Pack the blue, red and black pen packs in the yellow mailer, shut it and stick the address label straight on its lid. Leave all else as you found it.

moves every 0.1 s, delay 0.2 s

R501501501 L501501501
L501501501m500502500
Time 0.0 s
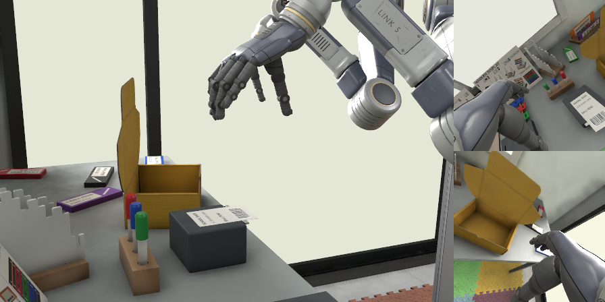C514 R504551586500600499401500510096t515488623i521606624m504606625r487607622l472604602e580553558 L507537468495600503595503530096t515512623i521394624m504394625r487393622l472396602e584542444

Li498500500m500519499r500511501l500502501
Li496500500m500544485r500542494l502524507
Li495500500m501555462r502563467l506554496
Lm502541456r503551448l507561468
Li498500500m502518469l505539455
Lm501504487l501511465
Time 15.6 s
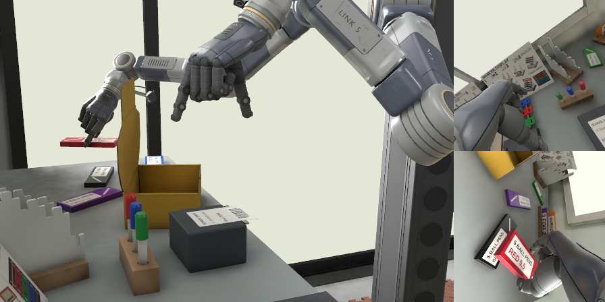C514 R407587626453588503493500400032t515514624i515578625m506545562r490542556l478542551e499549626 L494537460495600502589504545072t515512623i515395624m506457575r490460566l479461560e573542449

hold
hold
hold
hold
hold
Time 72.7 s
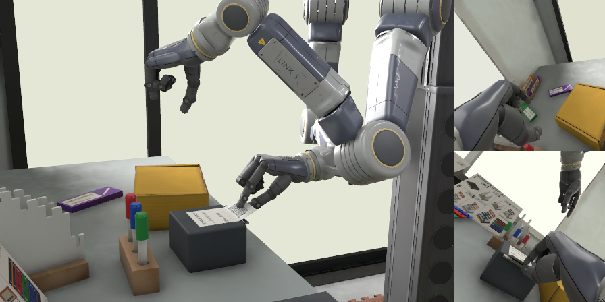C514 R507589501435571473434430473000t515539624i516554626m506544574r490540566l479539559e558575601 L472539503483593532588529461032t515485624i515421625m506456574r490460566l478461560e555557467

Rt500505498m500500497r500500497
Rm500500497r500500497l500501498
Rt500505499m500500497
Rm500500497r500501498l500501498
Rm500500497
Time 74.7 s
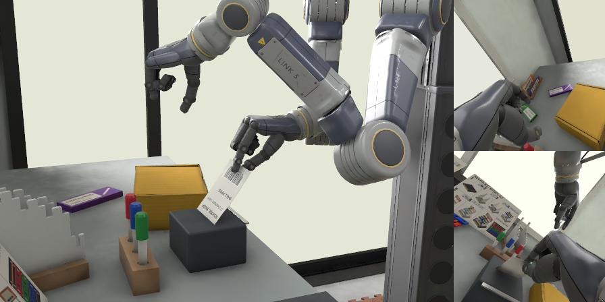C514 R504569500444579477427439470000t515541624i517553625m506544566r490541559l479540554e558574595 L472539503483593532588529461032t515485624i515421625m506456574r490460566l478461560e555557467

R485486520499504500500
R477494531498507503500t502504498i501495498
R471497539497508504500
R469500542496509504500
R469501542496509505500
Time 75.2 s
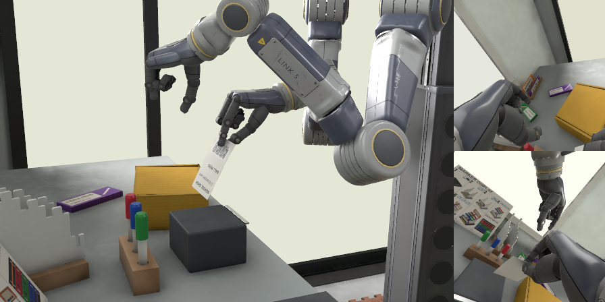C514 R495560510445582481422442475000t515541624i517552625m506544566r490541559l479540554e557573593 L472539503483593532588529461032t515485624i515421625m506456574r490460566l478461560e555557467

R469502541496509505500
R469502541496509504500
R469502541497509504500
R469502541497509505500
R470503540496509505500
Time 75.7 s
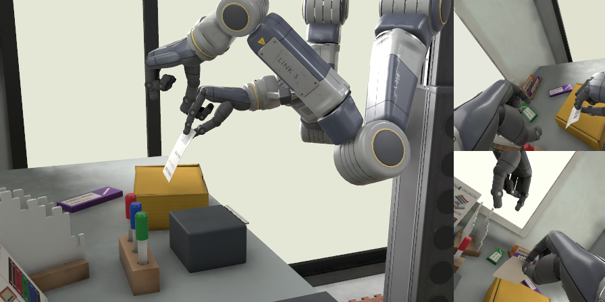C514 R478560532437576485424435493000t515541624i517552625m506544566r490541559l479540554e559575606 L472539503483593532588529461032t515485624i515421625m506456574r490460566l478461560e555557467

R472506536497508504500
R479509527498505503500
R488510517499503501500
R495507509
R499503503
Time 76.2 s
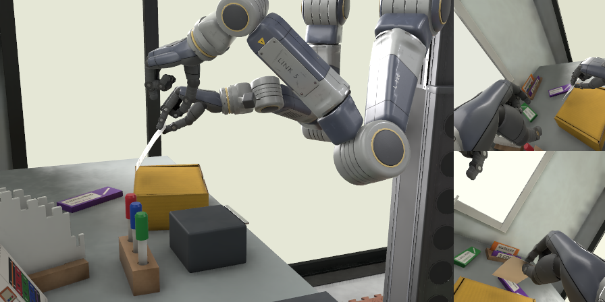C514 R463562551430571490428430505000t515541624i517552625m506544566r490541559l479540554e562575613 L472539503483593532588529461032t515485624i515421625m506456574r490460566l478461560e555557467

hold
hold
hold
R503509501 L502509507501499499500t500504500i500496500
R504517502501499501500 L504518515501499498500t500512500i500487500
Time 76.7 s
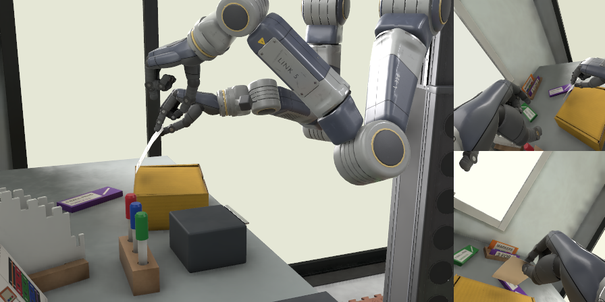C514 R462563552430571491428430506000t515541624i517552625m506544566r490541559l479540554e563575614 L472539503483593532588529461032t515485624i515421625m506456574r490460566l478461560e555557467

R508519503 L505525520502499497500t500514500i500486500e506508509
R512516503 L506528523503498496500e508509511
R515514503 L506529523503497495500
R516513502 L506529524503497495500
R515514502 L506530524504498496500
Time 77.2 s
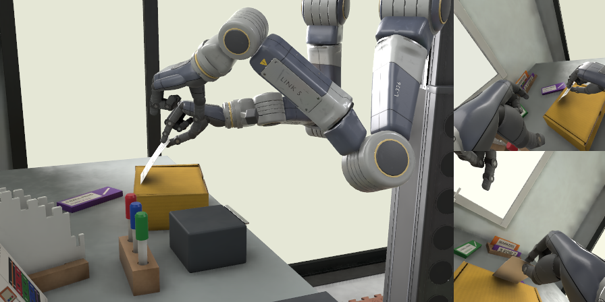C514 R466571553430570491429430505000t515541624i517552625m506544566r490541559l479540554e565574619 L474550512488593535590525465053t515499624i515407625m506456574r490460566l478461560e559562472

R514516502 L506530524504498496500
R512517502 L506530523503497495500
R510517502 L505529523503497495500
R509518501 L505529523503498495500
R507518501 L506530523503498495500
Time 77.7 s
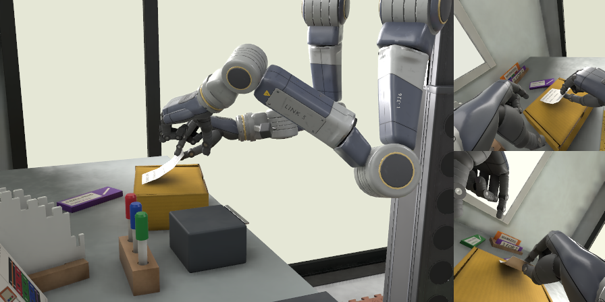C514 R473578554430570491429430505000t515541624i517552625m506544566r490541559l479540554e567573625 L477566525494591541594519471054t515500624i515407625m506456574r490460566l478461560e567570484

R504517501 L506530522503497495500
R502513500 L506528522503497496500
R502508500 L505524518502498497500
R501503500 L504518514
L503510508501500500500
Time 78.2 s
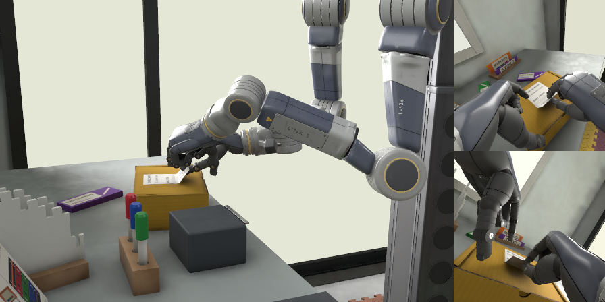C514 R476586554430570491429430505000t515541624i517552625m506544566r490541559l479540554e567573628 L480581537500589546596512476054t515500624i515407625m506456574r490460566l478461560e574573494

hold
L501501499
hold
hold
hold
